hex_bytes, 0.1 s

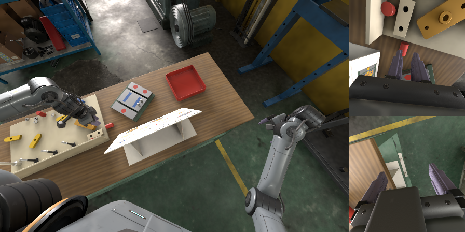R 475 650 168, 0 100 0, 36 0 -93, 94. L -415 663 228, 0 100 1, -53 0 85, 22. Base. Camera 776, 0 93 36, 100 0 0

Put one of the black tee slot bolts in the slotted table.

8008008008008008000009357F17D78027FD83CC53800800800
